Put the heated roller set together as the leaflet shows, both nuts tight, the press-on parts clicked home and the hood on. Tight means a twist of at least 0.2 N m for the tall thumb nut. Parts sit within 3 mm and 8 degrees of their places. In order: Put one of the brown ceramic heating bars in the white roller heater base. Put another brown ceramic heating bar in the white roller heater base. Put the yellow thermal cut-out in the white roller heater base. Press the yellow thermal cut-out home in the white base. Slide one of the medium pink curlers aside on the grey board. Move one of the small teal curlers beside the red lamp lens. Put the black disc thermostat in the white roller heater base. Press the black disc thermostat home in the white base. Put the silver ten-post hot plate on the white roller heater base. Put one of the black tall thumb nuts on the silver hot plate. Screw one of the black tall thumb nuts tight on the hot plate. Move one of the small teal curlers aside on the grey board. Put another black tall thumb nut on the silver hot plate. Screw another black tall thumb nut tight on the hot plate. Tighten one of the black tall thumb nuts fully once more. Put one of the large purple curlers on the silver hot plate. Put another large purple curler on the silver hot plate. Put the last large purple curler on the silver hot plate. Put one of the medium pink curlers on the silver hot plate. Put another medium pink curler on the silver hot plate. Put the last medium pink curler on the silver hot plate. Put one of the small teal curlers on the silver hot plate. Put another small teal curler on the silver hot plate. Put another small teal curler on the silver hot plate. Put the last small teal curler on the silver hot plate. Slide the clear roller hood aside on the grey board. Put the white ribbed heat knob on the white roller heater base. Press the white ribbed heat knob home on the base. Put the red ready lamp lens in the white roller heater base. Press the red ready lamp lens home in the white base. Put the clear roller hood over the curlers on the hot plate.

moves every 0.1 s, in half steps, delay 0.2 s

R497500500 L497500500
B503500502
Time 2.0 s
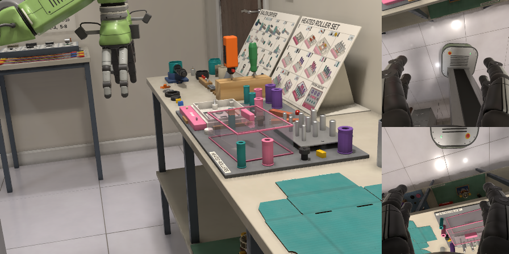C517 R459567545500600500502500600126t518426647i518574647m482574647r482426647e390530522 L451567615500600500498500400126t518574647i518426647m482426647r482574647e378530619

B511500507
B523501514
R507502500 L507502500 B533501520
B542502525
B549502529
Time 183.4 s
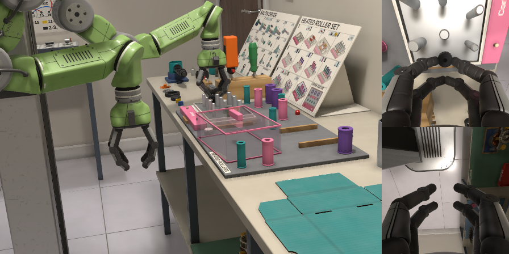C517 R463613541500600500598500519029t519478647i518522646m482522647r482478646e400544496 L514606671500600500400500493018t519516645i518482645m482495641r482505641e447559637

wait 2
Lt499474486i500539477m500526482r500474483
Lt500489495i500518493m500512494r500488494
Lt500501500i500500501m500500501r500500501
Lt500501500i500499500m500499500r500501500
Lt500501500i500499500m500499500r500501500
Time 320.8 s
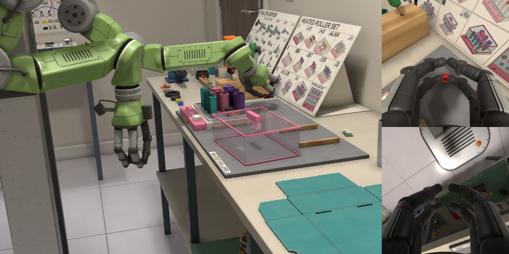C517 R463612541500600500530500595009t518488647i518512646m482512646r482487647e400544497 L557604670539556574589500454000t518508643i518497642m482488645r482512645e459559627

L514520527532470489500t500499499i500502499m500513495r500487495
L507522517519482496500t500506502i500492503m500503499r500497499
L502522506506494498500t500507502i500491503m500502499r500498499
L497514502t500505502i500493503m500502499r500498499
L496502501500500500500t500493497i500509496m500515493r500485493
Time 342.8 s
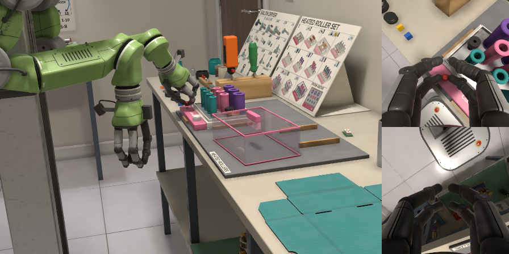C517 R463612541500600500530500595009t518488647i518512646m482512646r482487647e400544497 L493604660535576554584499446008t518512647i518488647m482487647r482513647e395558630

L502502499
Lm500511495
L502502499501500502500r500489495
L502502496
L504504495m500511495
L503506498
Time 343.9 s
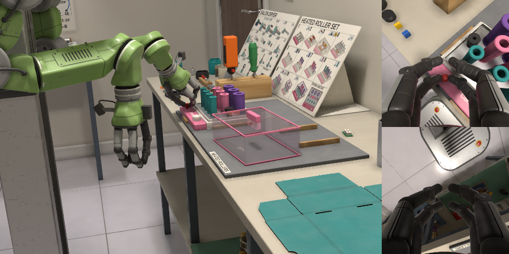C517 R463612541500600500530500595009t518488647i518512646m482512646r482487647e400544497 L494606659535576555584500446008t518512647i518488647m482487646r482513647e395559631

L500500500
hold
Lm500513495r500488495
hold
hold
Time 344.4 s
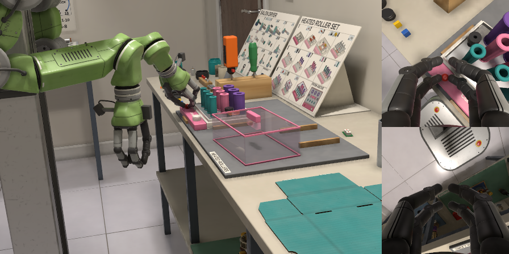C517 R463612541500600500530500595009t518488647i518512646m482512646r482487647e400544497 L493607659535576554584500446008t518512647i518488647m482487647r482513647e395559631

hold
Lt500501500i500499500r500489495
Lt500506500i500494500m500507496r500495496
Lm500506496r500496496
Li500495500m500505497r500497497
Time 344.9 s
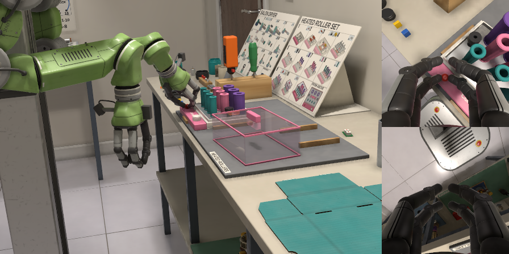C517 R463612541500600500530500595009t518488647i518512646m482512646r482487647e400544497 L493607659535576554584500446009t518513647i518488647m482487647r482513647e395559631

Lm500504498
Lm500503498r500498498
Lm500502498r500499499
L501490502m500501499
L501476502m500500499r500500501
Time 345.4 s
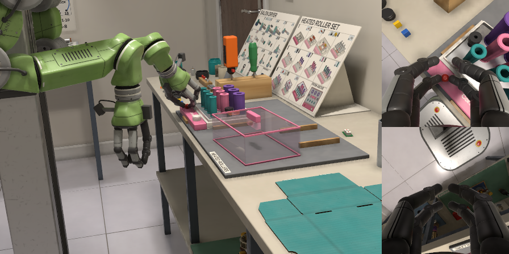C517 R463612541500600500530500595009t518488647i518512646m482512646r482487647e400544497 L493607659534576554584500446021t518518647i518482647m482486645r482514644e395559631

L501476502m500499500r500501501
L501486502r500501501
L500494500m500498501r500502501
Lm500497502r500503501
Lm500497502
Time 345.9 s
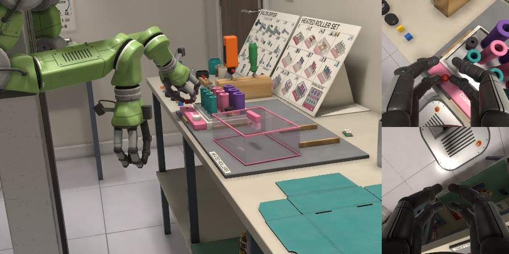C517 R463612541500600500530500595009t518488647i518512646m482512646r482487647e400544497 L493603659535576554584500446021t518518647i518482647m482485645r482515645e395558631

Lt500498500i500501500r500500501
Lt500494500i500505500m500504501r500496501
Lm500505500r500495500
Lt500494500i500505500m500506500r500494500
Lt500494500i500505500m500506500r500494500
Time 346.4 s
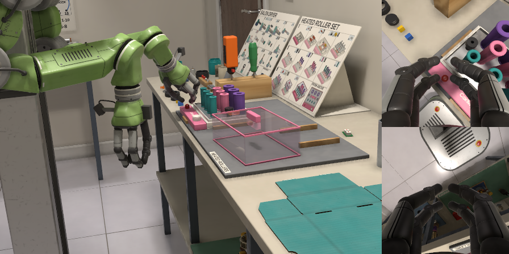C517 R463612541500600500530500595009t518488647i518512646m482512646r482487647e400544497 L493603659534576554584500446013t518513647i518485647m482485647r482515647e395558631

Lt500494500i500505500m500505500r500495500
Lt500494500i500505500m500506500r500494500
Li500505500m500506500r500494500
Li500505500
L501506502t501493497i500509496m500509496r500491496
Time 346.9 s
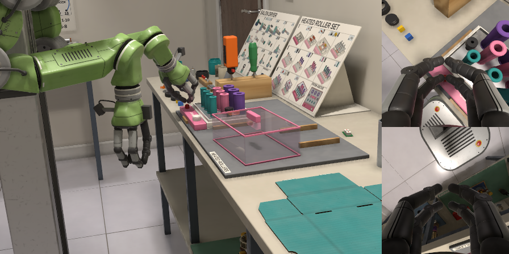C517 R463612541500600500530500595009t518488647i518512646m482512646r482487647e400544497 L493603659534576554584500446000t518505647i518491647m482493647r482507647e395558631

L501514502t501489495i500516493m500516492r500484492
L501516502t500494497i500508496m500508496r500492496
L502518503t500495498i500506497m500507497r500494497
L502522503m500506497
L501524504t500496498i500505497m500507497
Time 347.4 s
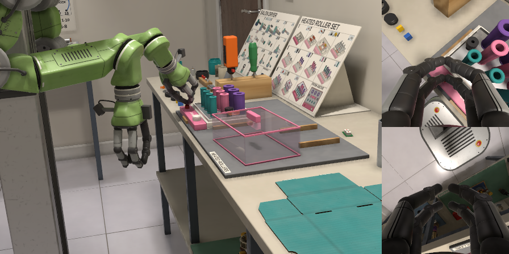C517 R462612541500600500530500595009t518488647i518512646m482512646r482487647e400544497 L494604659535576555584500446000t518504647i518492647m482493647r482506647e396558631

L500522503
Li500505498
hold
hold
R516492506500504500500t500496500i500504500m500504500r500496500 L497496500t500497498
R533484508500510500500t500495500i500505500m500505500r500495500e504530544 L494476495498498504500
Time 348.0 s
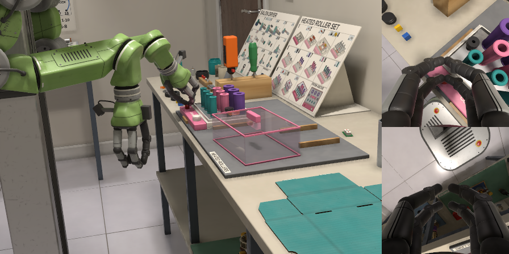C517 R462612541500600500530500595009t518488647i518512646m482512646r482487647e400544497 L494605660535576555584500446000t518504647i518492647m482492646r482506646e396559630

R558472515500518500500m500505500e526550567 L476472473492488506500
R580462522500524500500 L452480451484478509500t500498499e503498528
R593460527498530501500t500499500 L438492438477470512500i500505498
R595460530498536501500 L435500433471466514500
R598462533500538500500 L432504433465462513500t500498498e502498516
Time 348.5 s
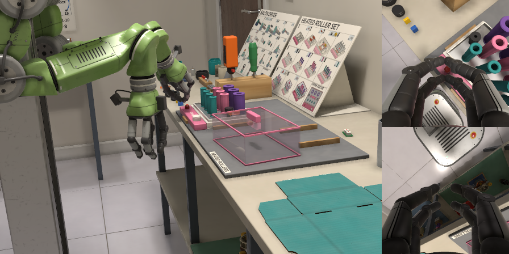C517 R477605545501600500545500590018t518483647i518517647m482518646r482483647e411555514 L486601652525582551590500456000t518505646i518492647m482494646r482506647e396558635

R597464536500538500500 L429506435464460511500r500494498
R595466540500540500500 L424512442463460510500i500504498m500505498
R595468543500540497500 L419520452463462507500e450494506
R595468543500538497500e591470538 L412528467464464504500t500497499r500495497e426492497
R595466543502538499500e588452537 L412534477467466502500
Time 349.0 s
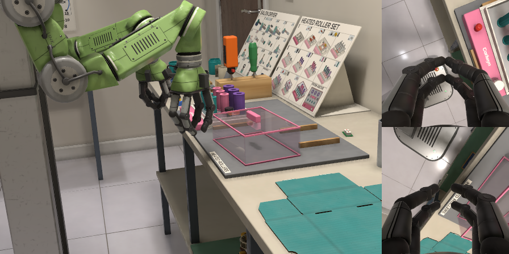C517 R503595555499600499574501568019t518482647i518517647m482518646r482483647e439556527 L466603635504596527599499490000t518506646i518493646m482494647r482506647e390556640

R592466542500536497500 L424532483473472500500
R591470541500534497500 L439526487480478500500
R582478535500528497500 L457518492487484499500r500495498
R567490528500520497500 L474512494492492499500
R540508518502510496500 L488506497m500504498
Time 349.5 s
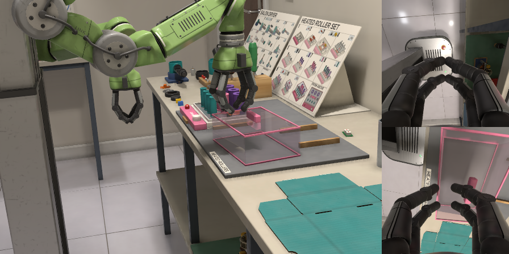C517 R529587566499600499592501539019t518482647i518517647m482518646r482483647e463545538 L446611629499600503599500516000t518505646i518493646m482494647r482506646e369548633

R516520508502504496500
R501516502
hold
R499502498 Lt500498499r500496498
R500502500500500500500
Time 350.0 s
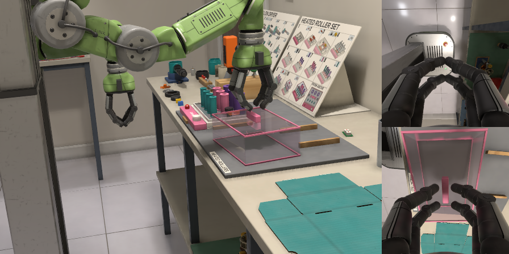C517 R536589569500600500595500532019t518482647i518517647m482518646r482483647e468546540 L444612628500600500598500518000t518505646i518493646m482494646r482506646e367546631

hold
hold
hold
hold
hold
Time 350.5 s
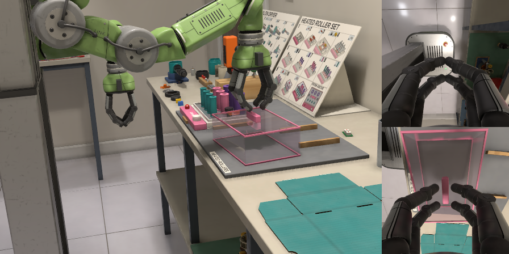C517 R536589569500600500595500532019t518482647i518517647m482518646r482483647e468546540 L444612628500600501598500518000t518506646i518493646m482494646r482507646e367546631

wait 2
R498512501 Lm500503498
R498522501
R500526500
R500526500t500503500i500497500m500498500r500503500
R500520500t500505500i500495500m500496500r500506500
R500512500t500505500m500496500
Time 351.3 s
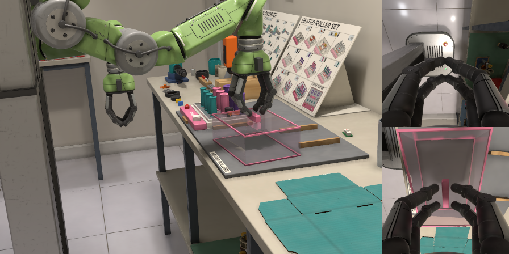C517 R536593569500600499595500532019t518482647i518517647m482518646r482483647e467548540 L444612628500600501598500518000t518506646i518493646m482493646r482506646e367546631

Rt500505500i500495500m500495500r500506500
Rt500501500i500500499m500495500r500501500
Rt500506497i500491496m500493497r500509496
Rt500517491i500475487m500477488r500525487
R500498500t500526485i500464478m500465478r500536477
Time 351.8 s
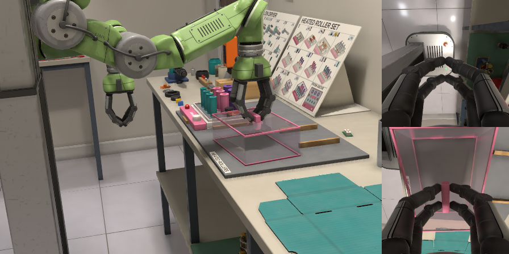C517 R536596570500600500595500532011t518487647i518514647m482514647r482487647e467549540 L444612628500600501598500518000t518506646i518493646m482493646r482506646e367546631

R500482500t500525486i500464479
R498460501t500525486i500464478m500465478r500536477
R496432508t500526486i500463477m500464478r500536477
R494410519t500526485m500464477
R491414546498502501500e520450520
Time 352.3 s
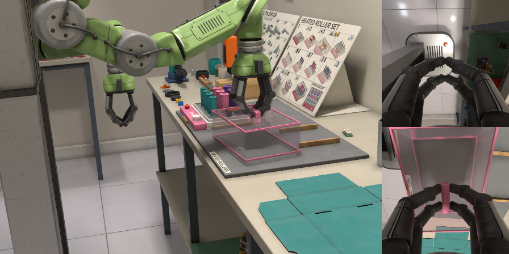C517 R536592570500600500595500532007t518489646i518512646m482512646r482489646e467547540 L444612628500600501598500518000t518506646i518493646m482493646r482506646e367546631

R485432575498504501500e521458529 L500500500e500498500
R481454593500504500500e520470538
R478470602501504502500e522482544 L500500500498498501500
R477482605501504502500e521484549
R477488605503506500500e517482552 L502500499500500500500r500497499
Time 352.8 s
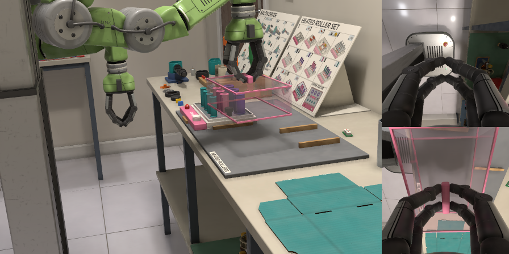C517 R532573588500600499595500530007t518489646i518512646m482512646r482489646e473535549 L444612628500600500598500518000t518506646i518493646m482493646r482506646e367546630

R477490605502506499500e515478551 Lr500497499e502502503
R475490606502504499500 L499500498i500503499r500497499
R475490606503504500500 Lr500497498
R475490606503504500500
R477492605503504498500
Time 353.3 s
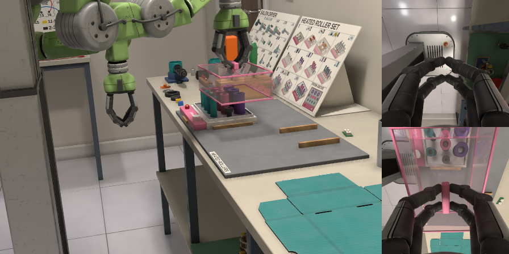C517 R526570614500600498597501526007t518489646i518512646m482512646r482489646e476530561 L444612628499600500598500519000t518506646i518493646m482494646r482507646e368546630

R476496601503504498500
R481520583504504499500
R486546559
R493564527
R499570506
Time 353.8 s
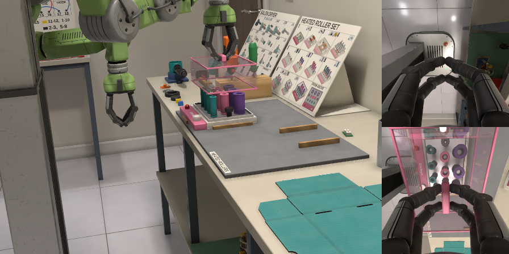C517 R520572644499600499598501522007t518489646i518512646m482512646r482489646e480525581 L444612629499600500598501518000t518506646i518493646m482494646r482507646e368546630

R502556496
R502536496502500499500
R500516497
Rt500525486
hold
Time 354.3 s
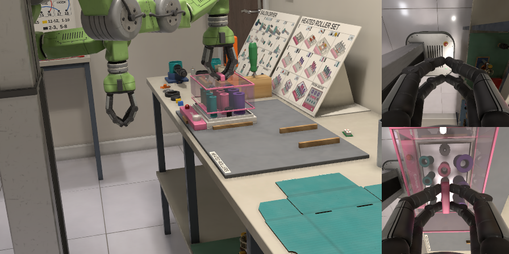C517 R519586646499600499598501522007t518489646i518512646m482512646r482489646e479531581 L444612628499600500598501519000t518506646i518493646m482494646r482507646e368546630

R499498496
hold
R499500496 Lt500497499
R500504497
R499506498
